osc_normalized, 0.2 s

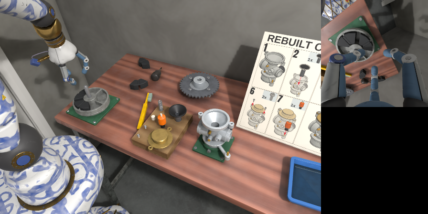R 324 263 126, 12 12 -99, 65 74 17, 50, tips 0 -34 146, 28 16 146, -28 17 146. Base. Camera 113 -520 633, 42 58 -69, 74 -66 -10

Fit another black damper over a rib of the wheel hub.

[0.240, 0.005, 0.169, 0.125, -0.200, 0.022, 0.35, 0.000, 0.000, 0.000, 0.000, 0.000, 0.000, 0.000, 0.000, 0.000, 0.000, 0.000, 0.000]
